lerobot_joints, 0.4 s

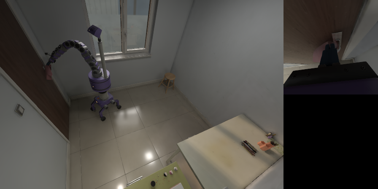R joints 47 8 7 24 -139 -6 -68, 505 -473 1121, 68 -33 -65, -44 -90 0, 2. Torso joints 61. Base. Camera 765 1446 2090, -58 -41 -71, -65 76 10
{"j1.pos": 46.9, "j2.pos": 8.5, "j3.pos": 7.5, "j4.pos": 24.3, "j5.pos": -139.5, "j6.pos": -5.7, "j7.pos": -67.5, "grip.pos": 3, "t1.pos": 61.4, "forward.pos": 0.0, "left.pos": 0.0, "turn_left.pos": 0.0}

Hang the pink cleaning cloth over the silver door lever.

{"j1.pos": 46.9, "j2.pos": 8.0, "j3.pos": 11.5, "j4.pos": 26.8, "j5.pos": -141.8, "j6.pos": -3.3, "j7.pos": -73.7, "grip.pos": 0, "t1.pos": 61.4, "forward.pos": -0.1, "left.pos": -0.1, "turn_left.pos": 0.0}
